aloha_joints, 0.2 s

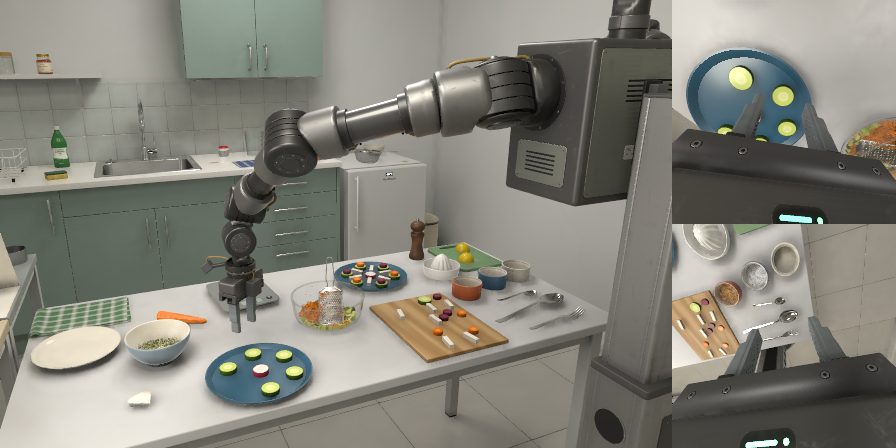R joints 111 35 -117 110 -71 11 -14, 500 -259 372, 0 0 -100, -3 -100 0, 60. L joints 69 59 -119 56 -44 14 -44, 439 647 95, 0 0 -100, 65 -76 0, 49. Torso joints 896. Base. Camera -655 866 665, 88 -37 -29, -39 -92 -1
[1.210, 1.035, -2.069, 0.976, -0.771, 0.249, -0.760, 0.45, 1.940, 0.603, -2.040, 1.928, -1.231, 0.196, -0.253, 0.55, 0.896, 0.000, 0.000, 0.000]

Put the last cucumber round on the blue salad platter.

[1.298, 1.012, -2.060, 1.090, -0.856, 0.177, -0.755, 0.45, 1.941, 0.604, -2.039, 1.932, -1.231, 0.195, -0.250, 0.55, 0.896, 0.000, 0.000, 0.000]
